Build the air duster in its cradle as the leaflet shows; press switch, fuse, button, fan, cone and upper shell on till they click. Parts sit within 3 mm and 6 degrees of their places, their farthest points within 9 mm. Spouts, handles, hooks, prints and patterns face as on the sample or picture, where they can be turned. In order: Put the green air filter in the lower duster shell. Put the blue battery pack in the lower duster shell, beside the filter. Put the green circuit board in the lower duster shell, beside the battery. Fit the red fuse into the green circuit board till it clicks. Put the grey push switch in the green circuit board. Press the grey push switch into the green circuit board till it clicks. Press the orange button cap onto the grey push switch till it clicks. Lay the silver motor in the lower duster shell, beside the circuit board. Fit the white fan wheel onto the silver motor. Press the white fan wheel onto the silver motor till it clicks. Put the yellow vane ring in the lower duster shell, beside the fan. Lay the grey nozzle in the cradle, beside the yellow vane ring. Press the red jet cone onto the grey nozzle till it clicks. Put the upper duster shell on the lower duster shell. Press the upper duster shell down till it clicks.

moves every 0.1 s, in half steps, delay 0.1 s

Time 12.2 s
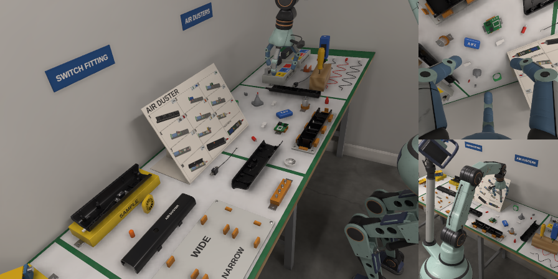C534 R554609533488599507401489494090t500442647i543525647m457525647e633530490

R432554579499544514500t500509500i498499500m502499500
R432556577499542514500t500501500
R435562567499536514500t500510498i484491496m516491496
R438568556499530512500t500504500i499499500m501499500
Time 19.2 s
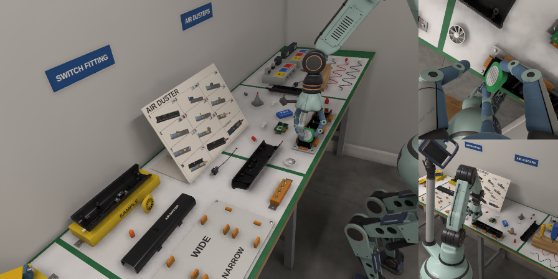C534 R568654481490598485554519582057t500457647i530513649m469513649e632528482

R498506500504500496500
R500504500513500491500
R498502494519500487500
R495502490523500486500
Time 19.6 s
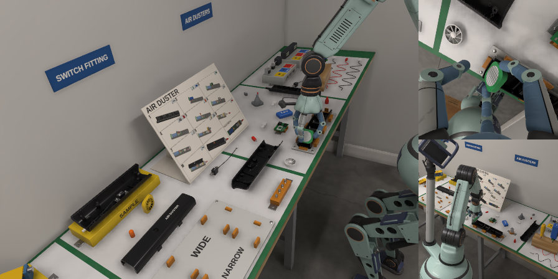C534 R567655481493599490555512583057t500457647i530513649m469513649e630529481

R493504489523500486500
R493506489519500487500
R493506489517500489500
R495506492519500489500
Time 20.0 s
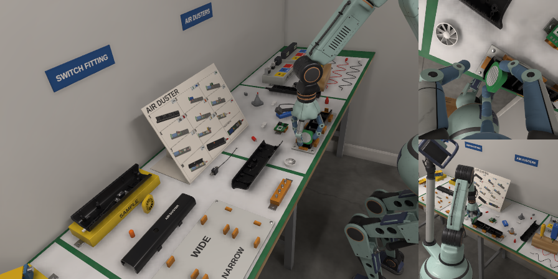C534 R566656479503600505555494583057t500457647i530513649m469513649e625531477

R494506494517500489500
R496508496515500491500
R498510496511500493500
R500512498
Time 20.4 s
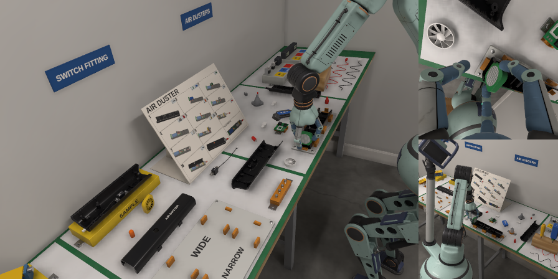C534 R565658478511598517554480582057t500457647i530513649m469513649e620534474

R500512500
R500512500
R500512500
R502508500
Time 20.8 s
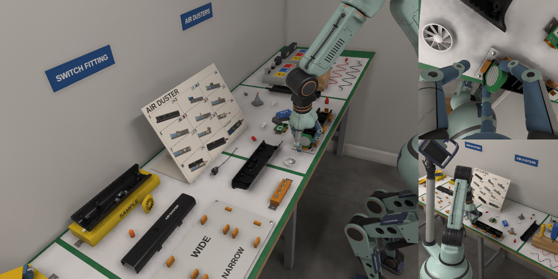C534 R565660478512598518554479581057t500457647i530513649m469513649e617536473

hold
R500500500
hold
hold
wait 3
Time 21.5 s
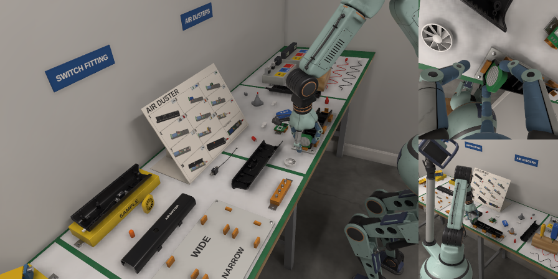C534 R565660478512598518554479581058t500457647i531513650m468513649e617536473

Ri492499499m508499499
Ri499500500m501500500
Rt500498500i502501500m498501500
Rt500495500i503502499m496502499
Rt500489500i512509498m488509498
Rt500493500i513511497m488511497
Rt500499500i508508498m493508498
Rt500506500i501504499m500503499
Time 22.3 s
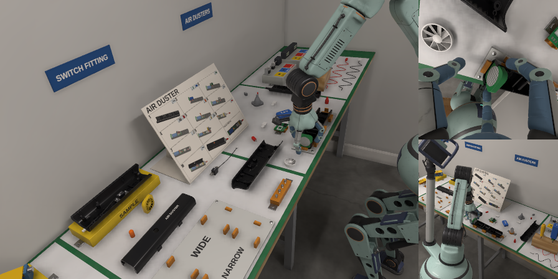C534 R565660478512598518554479581081t500448647i541521648m458522647e617536473

Ri498500500
Ri498500500
hold
Ri499500500m501500500
R500490500
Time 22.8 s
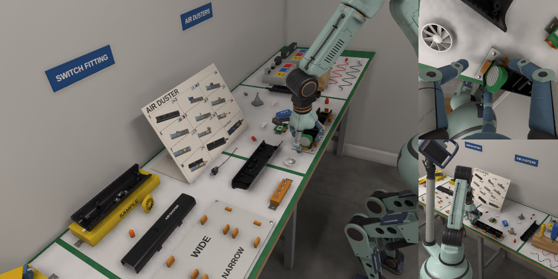C534 R565660478512598518554479581077t500454647i541523647m459523647e617536473

R500474500
R500460500
R500454500
R500462500
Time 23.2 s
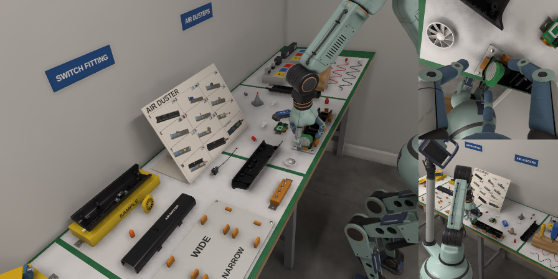C534 R566657478512598518554479581076t500454647i540523647m460523647e620534473

R500480500
hold
hold
R499474508498490498500t500505500i496498500m504497500
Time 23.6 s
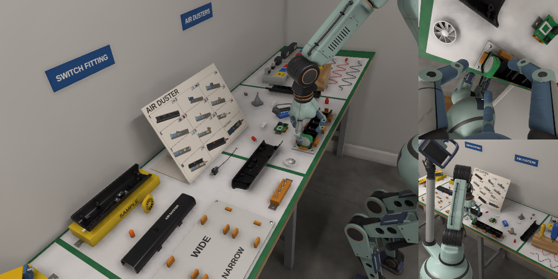C534 R566650478512598518554479582076t500454647i540523647m460523647e623532473

R499452520496480496500
R499458538494462496500t500505500i495497500m505497500
R500476552490446493500t500505500i495497500m505498500
R500490560489440491500t500505499i494496499m507497499
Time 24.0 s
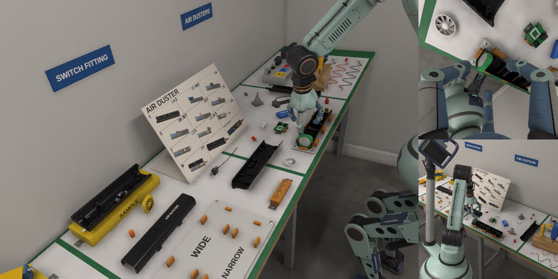C534 R565643482511598517540480590068t500459647i537521647m463521647e627530475

R500498560491440491500t500518495i478487493m522488493
R500500558491438491500t500508498i491495497m509495497
R500500560491438491500t500497501i503502501m496502501
R500500562490436493500
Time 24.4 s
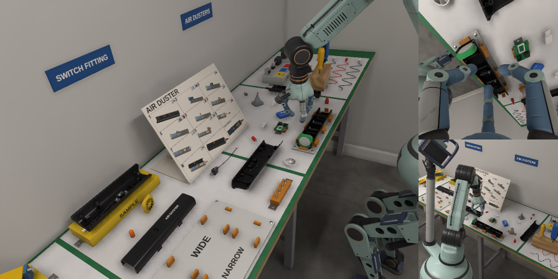C534 R566642495510599514495487599036t500472644i522512643m479513643e629530479

R500500560490438493500
R500500558490438493500
R500500560490436495500
R500500560490436495500
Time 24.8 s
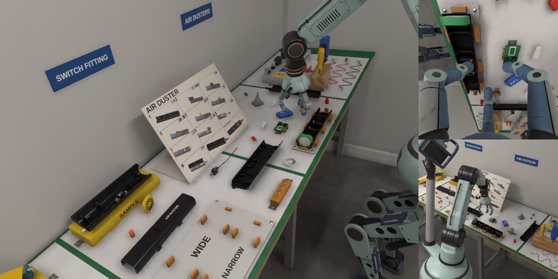C534 R566642508510599511451495587058t500463647i532518647m468519647e629531484

R500500560492438495500
R500500558492438495500
R500502560490436497500
R500502560490438497500
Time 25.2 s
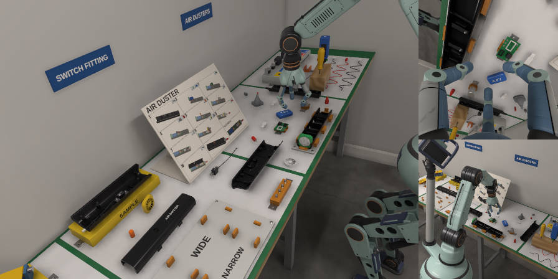C534 R566642521508599508416503555059t500463647i532518647m467519647e628533489

R500502560492436497500
R500506558492438497500
R500516560492438499500
R500538558492438499500
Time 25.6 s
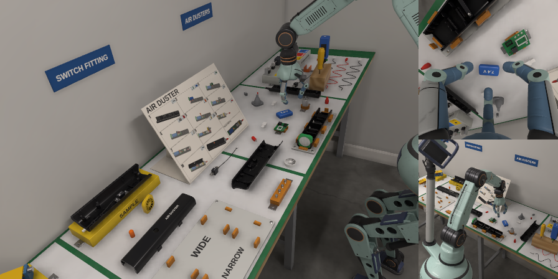C534 R566642534507600504401507511059t500463647i532518647m467519647e626536495

R500558554494442500500
R499570536496460500500
R501568516500480500500
R500542504
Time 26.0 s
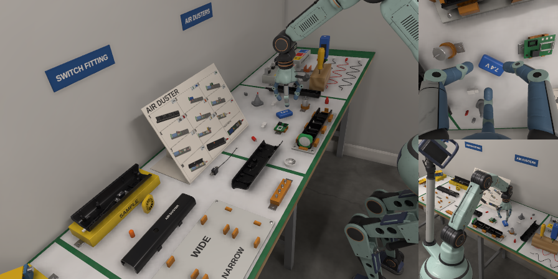C534 R566654545507600502404507471059t500463647i532518647m467519647e621543502

hold
hold
hold
R504506502500498500500
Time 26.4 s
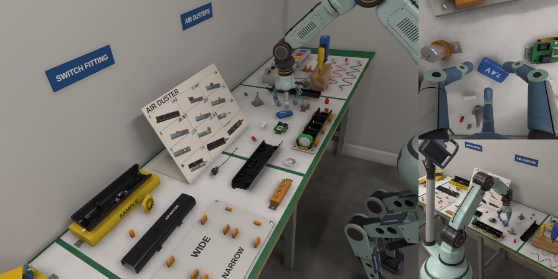C534 R566659545506600503405507469059t500463647i532518647m467519647e619546504

R506514502
R506528502
R502538500
R500530500
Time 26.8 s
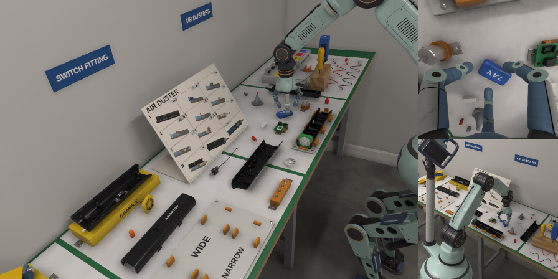C534 R567662546506600503406507468059t500463647i532518647m467519647e618547505

R500518500
hold
hold
hold
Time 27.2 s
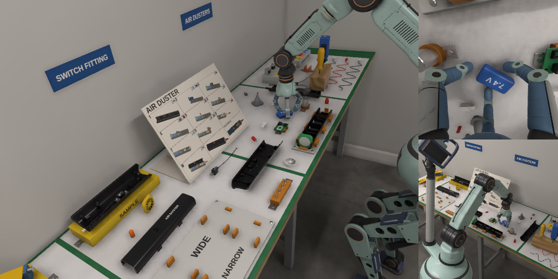C534 R567667546507600503406507468059t500463647i532518647m467519647e617549506

Ri487493500m513493500
hold
Ri488493500m513492500
Ri491495499m512493499
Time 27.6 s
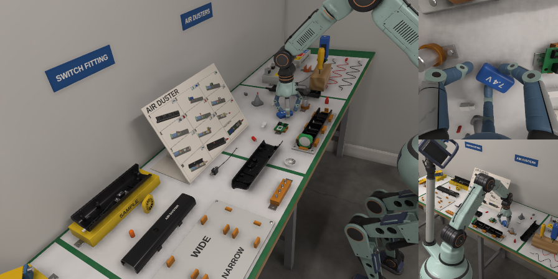C534 R567667546506600503405507468047t500463647i525514648m474514648e617549506

Ri485493497m516493497
Ri484494496m516494496
Ri484496496m515497496
hold
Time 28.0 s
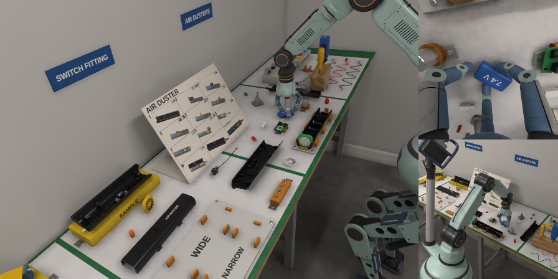C534 R567667546506600503405507468044t500463647i525509649m476509649e617549506

Ri484499496m515499496
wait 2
R500472498500498500500
R501442490500496500500
R507422462500486502500
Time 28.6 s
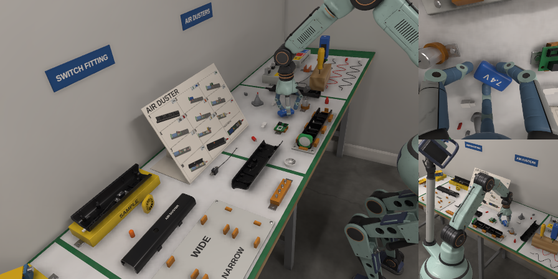C534 R567665545506600503406507468044t500462647i524510649m476510649e618548505

R513422431500476502500
R519446403500466500500
R520476389498460498500
R520492383498456498500
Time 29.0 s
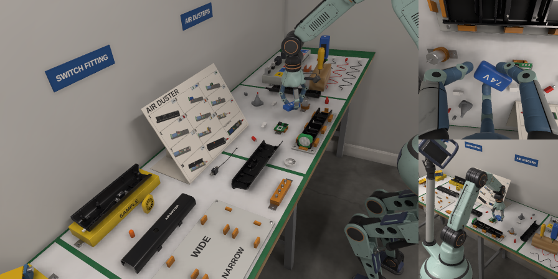C534 R570650529505600504414506449044t500462647i524510649m475510649e626536495

R521496379500456500500
R523498379500456500500
R522502385498458500500
R516522417498470500500
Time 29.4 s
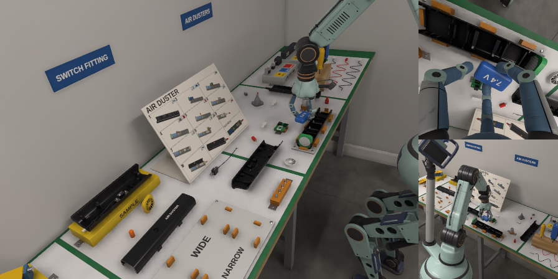C534 R574649503503600506435507424044t500462647i524510649m475510649e633529484

R509538453498482500500
R503530480
hold
hold
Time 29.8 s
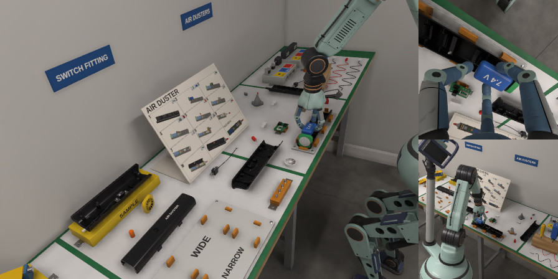C534 R576655494503600506445507417044t500462647i524510649m475510649e632528481

hold
R500500500
R502504500500498500500
R504508500500496498500
R504510500500496498500
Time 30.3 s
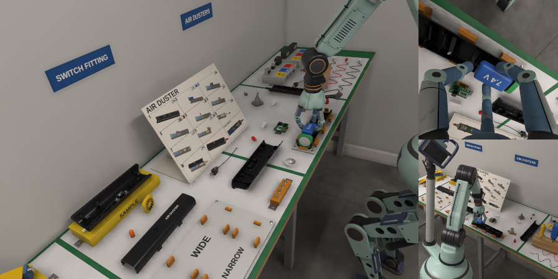C534 R576655494503600506445506417044t500462647i524510649m475510649e632529481

R500512500
R500512500
R500510500
R500510500
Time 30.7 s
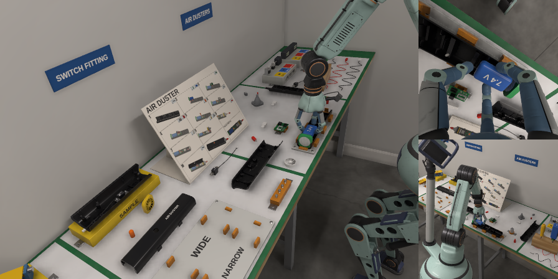C534 R576658494504600506447507416044t500462647i524510649m475510649e630530482

R500512500
R500512500
R500500500
hold
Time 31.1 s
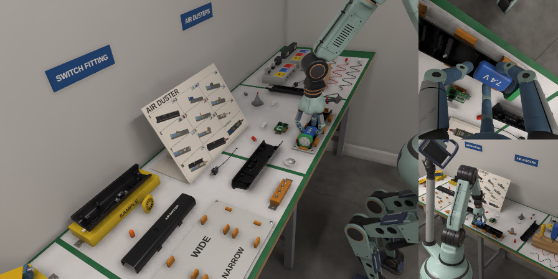C534 R576659494503600506447507416044t500462647i524509649m475509649e629530482

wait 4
Ri490498497m510498497
Ri498500500m502500500
Rt500498500i501501500m499501500
Rt500496500i503502500m497502500
Rt500493500i507505499m493505499
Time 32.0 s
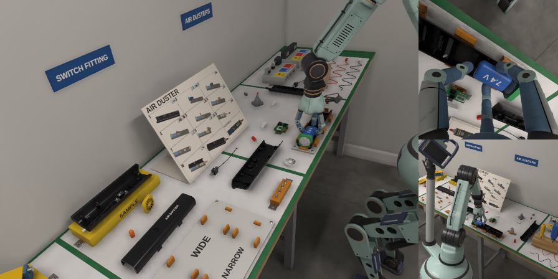C534 R576659494503600506447507416045t500462647i525509650m474510650e629530482

Rt500492500i515512497m485512497
Rt500497500i515513496m486513496
Rt500503500i509509497m491510497
R500494500t500506500i500502499m500502499
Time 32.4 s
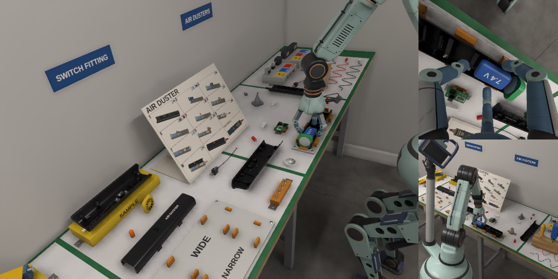C534 R576659494503600506447507416068t500455647i536518647m464519647e629530482

R500478500i496499501m504498501
R500464500i496498501
R500454500
R500458500
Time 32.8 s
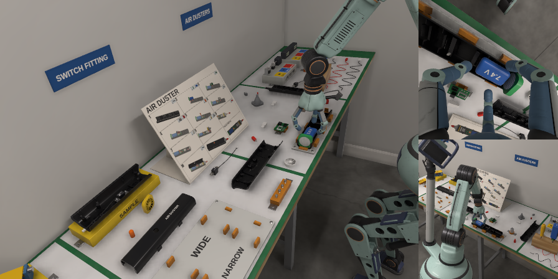C534 R576655494503600506446507416066t500460647i536521647m464521647e632528481

R500476500
Ri499500500
hold
hold
